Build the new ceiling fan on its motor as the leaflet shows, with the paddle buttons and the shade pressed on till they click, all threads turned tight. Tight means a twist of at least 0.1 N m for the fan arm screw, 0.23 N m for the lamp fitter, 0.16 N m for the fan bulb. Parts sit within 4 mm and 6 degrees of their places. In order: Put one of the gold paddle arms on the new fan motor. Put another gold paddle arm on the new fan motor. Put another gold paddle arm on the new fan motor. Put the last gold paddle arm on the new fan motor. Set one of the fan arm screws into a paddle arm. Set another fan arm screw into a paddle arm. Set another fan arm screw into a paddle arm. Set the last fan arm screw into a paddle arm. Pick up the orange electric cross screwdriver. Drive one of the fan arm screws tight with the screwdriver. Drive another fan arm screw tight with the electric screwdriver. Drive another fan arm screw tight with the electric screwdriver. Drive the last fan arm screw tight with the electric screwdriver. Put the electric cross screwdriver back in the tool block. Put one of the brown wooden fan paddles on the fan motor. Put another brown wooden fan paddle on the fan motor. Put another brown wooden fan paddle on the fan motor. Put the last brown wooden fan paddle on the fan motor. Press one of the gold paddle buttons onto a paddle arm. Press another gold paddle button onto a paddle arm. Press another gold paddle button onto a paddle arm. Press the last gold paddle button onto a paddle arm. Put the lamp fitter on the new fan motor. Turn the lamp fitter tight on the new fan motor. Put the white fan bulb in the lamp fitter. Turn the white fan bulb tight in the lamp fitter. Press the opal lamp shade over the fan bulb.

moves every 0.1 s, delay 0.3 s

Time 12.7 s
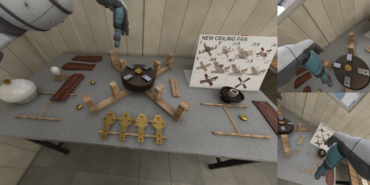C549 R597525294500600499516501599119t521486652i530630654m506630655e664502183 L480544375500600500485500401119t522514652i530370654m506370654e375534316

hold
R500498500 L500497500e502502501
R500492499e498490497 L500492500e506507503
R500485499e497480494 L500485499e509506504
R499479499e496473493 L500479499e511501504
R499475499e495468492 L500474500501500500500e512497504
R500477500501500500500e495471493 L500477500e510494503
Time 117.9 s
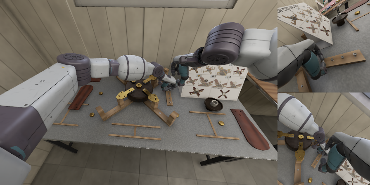C549 R548585348500600501487499599022t524528633i525587635m509554592e654526265 L560649388507600502403507477000t524457633i527429635m509446590e433563338

L466454502500497500500e464471497
L458457503499496500500e457474493
L454460504499496500500e456477490
L448472504499495500500e454483487
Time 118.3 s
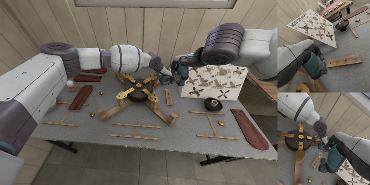C549 R548585348500600501487499599022t524528633i525587635m509554592e654526265 L552631389507600503404507474000t524457633i527429636m509446588e424552339

L443483504499494500500e452489483
L440494504499494501500e452495480
L439497506499495500500e455497479
L439502505499495500500e456500477
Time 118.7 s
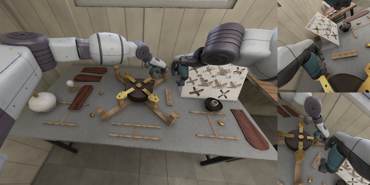C549 R548585348500600501487499599022t524528633i525587635m509554592e654526265 L531617390507600503406508467000t524457633i527429636m509446588e405542335

L440502505500494500500e456500474
L445504504500494500500e463501476
L453506504499496501500e470502479
L467510503499497501500e483504487
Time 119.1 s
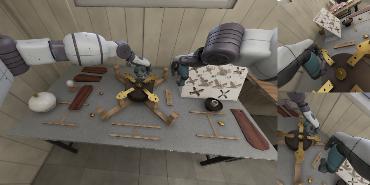C549 R548585348500600501487499599022t524528633i525587635m509554592e654526265 L506616392507600503409508460000t524457633i527429636m509446588e385541325

L481511502e490504492
L492508501
hold
hold
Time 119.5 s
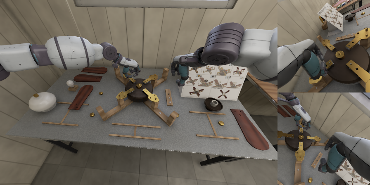C549 R548585348500600501487499599022t524528633i525587635m509554592e654526265 L488619393506600504411507454000t524457633i527429636m509446588e372542316

hold
L500500500
hold
hold
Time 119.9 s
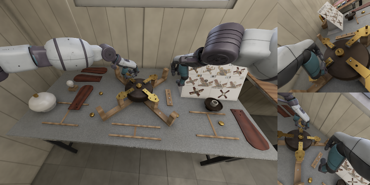C549 R548585348500600501487499599022t524528633i525587635m509554592e654526265 L486620393506600503411507454000t524457633i527429636m509446588e371543315

L501505500
L502509500
L501511500
L500509501
L500506500
L500502500
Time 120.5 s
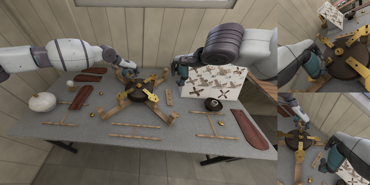C549 R548585348500600501487499599022t524528633i525587635m509554592e654526265 L487622393506600503411507454000t524457633i527429636m509446588e372544316

hold
hold
hold
hold
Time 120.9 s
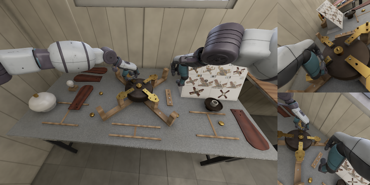C549 R548585348500600501487499599022t524528633i525587635m509554592e654526265 L487625394506600503411507454000t524457633i527429635m509446588e372545316

Lt500499500
Lt500501500i500501500
Li500499500
Lt500501500
Lt500501500i500498500
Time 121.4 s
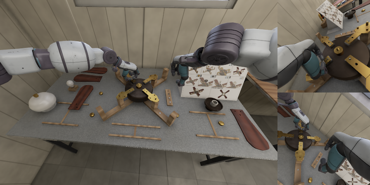C549 R548585348500600501487499599022t524528633i525587635m509554592e654526265 L487625394506600503411507454000t524457633i527429635m509446588e372545316

Lt500502500
Lt500505500i499495500
Lt500505500i499495500
Li499495500
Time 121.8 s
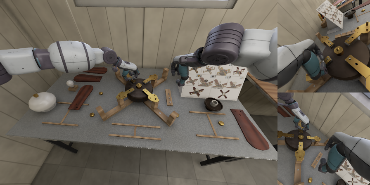C549 R548585348500600501487499599022t524528633i525587635m509554592e654526265 L487625394506600503411507454001t524458633i527428635m509446588e372545316

hold
R500495500 L500495500
R501485500499499500500 L501487500t501500501m500500505
R512482498499497500500 L507479498500501500500t501497500i501503499m500500504e502490502
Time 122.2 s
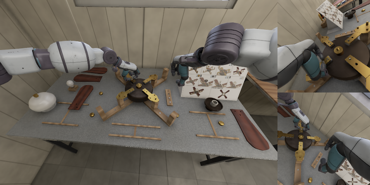C549 R548585348500600501487499599022t524528633i525587635m509554592e654526265 L487625394506600503411507454008t524463632i526422635m509446588e372545316

R531489495500494500500 L518475494500504500500t501495498i501505498m500500499e507488506
R547499494500491500500 L534480489500508500500t500499500i500500501m500500501e517492513
R558508493500489500500 L549492485500511500500i499498501m500500502e528499520
R558512493500489500500 L556501484500512500500e535504523
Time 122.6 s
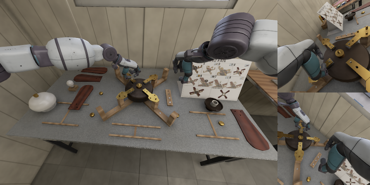C549 R552580347500600500484500599022t524528633i525587635m509554592e656524263 L489619393506600503411507455007t524461633i527423635m509446592e373543316

R553512494500490500500 L556507484500513500500e538508523
R541509495500492500500 L555508484500513500500e540509522
R528507496500495500500 L554510483500513500500e543512521
R516504498500497500500 L554511484500513500500e544512519
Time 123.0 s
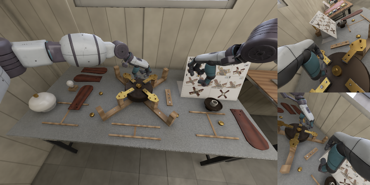C549 R574583345500600500468500595022t524528633i525587635m509554592e664529242 L509616387506600502405507470007t524461633i526422635m509446593e382542323

R507502500 L554514484500512500500e545514517
L551523485500511500500e545519514
L544533487500510499500e541524510
L535539490500508499500e535526506
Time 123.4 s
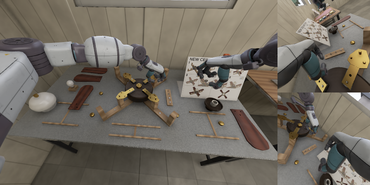C549 R585585343500600501461499592022t524528633i525587635m509554592e668531230 L533620380506600501401506489007t524461633i526422635m509446593e400546332

L527540492500506499500e529526503
L520533494500505499500
L513523496501503500500
L507513498501502500500
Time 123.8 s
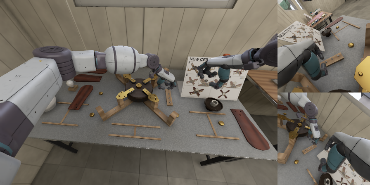C549 R585585343500600500462500592022t524528633i525587635m509554592e668531230 L551634375506600499400506503007t524461633i526422635m509446593e418555337

L503505499
hold
hold
hold
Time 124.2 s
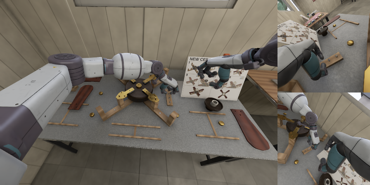C549 R585585343500600500462500592022t524528633i525587635m509554592e668531230 L556643373507600499401507508007t524461633i526422635m509446593e426562337

L500500500
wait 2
L504505492
L508510485
L508515486
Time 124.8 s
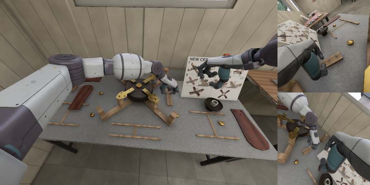C549 R585585343500600500462500592022t524528633i525587635m509554592e668531230 L556643373507600500401507508007t524461633i526422635m509446593e426563337

L504515493
L501514498e503504499
L500510499e502502499
hold
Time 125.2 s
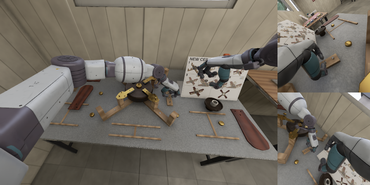C549 R585585343500600500462500592022t524528633i525587635m509554592e668531230 L559648369507600500401507508007t524461633i526422635m509446593e427564337

R500500499 L500502499
hold
hold
Lt500501501
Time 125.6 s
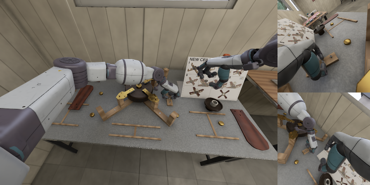C549 R585586344500600500462500592022t524528633i525587635m509554592e668531230 L559651368507600500401507508007t524461633i526422635m509446593e428566337

hold
Lt500498501i500502500
Lt500495500i501505500
hold
Li500505500
Lt500498500i500505500
Lt500503500i499500500
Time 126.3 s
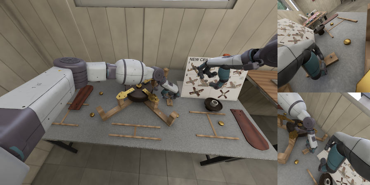C549 R585585343500600500462500592022t524528633i525587635m509554592e668532230 L559651368507600500401507508002t524458633i527426635m509446593e428566337

L500500500t500501500i500500499m500500499
L500493500m500500497
L499482500500499500500t500499500i500502500
L493470499500498500500m500500497
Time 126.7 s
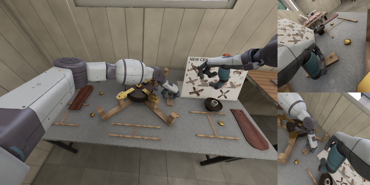C549 R585585343500600500462500592022t524528633i525587635m509554592e668532230 L559651368507600500401507508000t524458633i527428635m509446593e428566337

L485463498500497500500e479475502
L474459497500495500500t500498500e467469499
L465459495500493500500m500500499e459468495
L458461494499492500500e454469491
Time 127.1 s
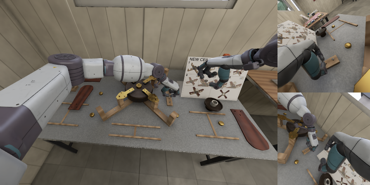C549 R585585343500600500462500592022t524528633i525587635m509554592e668531229 L557642368507600500400507506000t524458633i527429635m509446589e425562337

L454465493499491500500i500502499e452472487
L451471494499490500500e449476482
L448478494499489500500
L450490493499489501500
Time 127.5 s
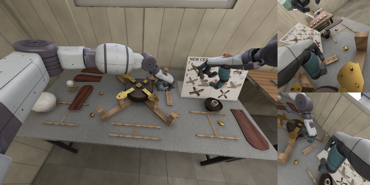C549 R585585343500600500462500592022t524528633i525587635m509554592e668531229 L541625366507600501400507495000t524457633i527429636m509446588e409548335

L457499494499491501500
L470506496499494500500e475498485
L483510498499497500500
L493508500500499501500
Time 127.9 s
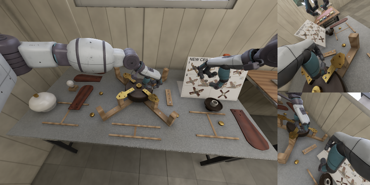C549 R585585343500600500462500592022t524528633i525587635m509554592e668532230 L520617363507600502402507479000t524457633i527430635m509446588e387541326

hold
hold
hold
hold
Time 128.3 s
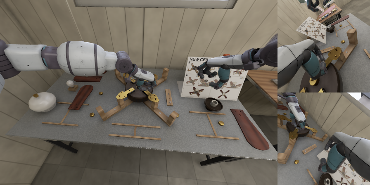C549 R585585343500600500462500592022t524528633i525587635m509554592e668531229 L513620362507600502403507475000t524457633i527430635m509446588e380541321

L501504500
L501509500
L501511500
L500509501
L500505501
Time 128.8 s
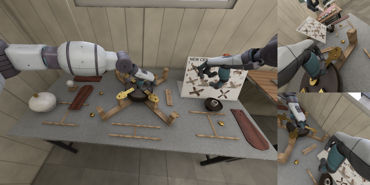C549 R585585343500600500462500592022t524528633i525587635m509554592e668531230 L514621362507600502403507475000t524457633i527430635m509446588e380541322

hold
hold
L499502499
hold
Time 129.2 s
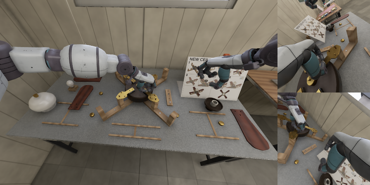C549 R585585343500600500462500592022t524528633i525587635m509554592e668531229 L514624362507600502403507475000t524457633i527430635m509446588e381543322

L498502499
hold
L499502499
L500502500
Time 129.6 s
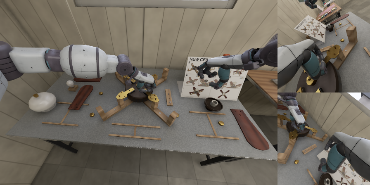C549 R585585343500600500462500592022t524528633i525587635m509554592e668531230 L514624362507600502403507475000t524457633i527430635m509446588e380543322

L501502503
L503502505
L501502503
L499503500
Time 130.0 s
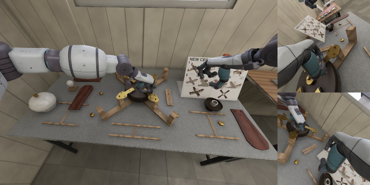C549 R585585343500600500462500592022t524528633i525587635m509554592e668531230 L513625362507600502403507475000t523457633i527430635m509446588e380543322

L498503498
L499502497
L501502497
L503502499
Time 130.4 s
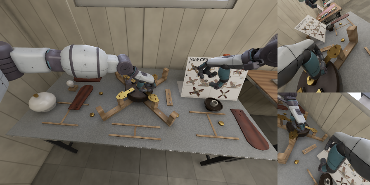C549 R585585343500600500462500592022t524528633i525587635m509554592e668531230 L514625363507600502403507475000t524456633i527430635m509446588e380543322

L503502501
L502502502
L501502503
L499502503
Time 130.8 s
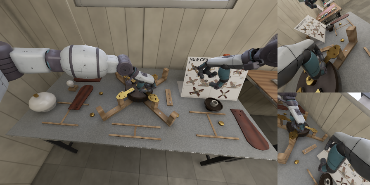C549 R585585343500600500462500592022t524528633i525587635m509554592e668531230 L514625362507600502403507475000t523457633i527430635m509446588e381544322

L498502501
L499502499
hold
hold
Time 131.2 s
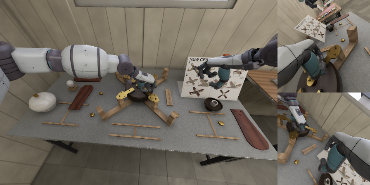C549 R585585343500600500462500592022t524528633i525587635m509554592e668531230 L514625363506600502403507475000t524457633i527430635m509446588e381544323

hold
L500501500
L500499499
L500499498
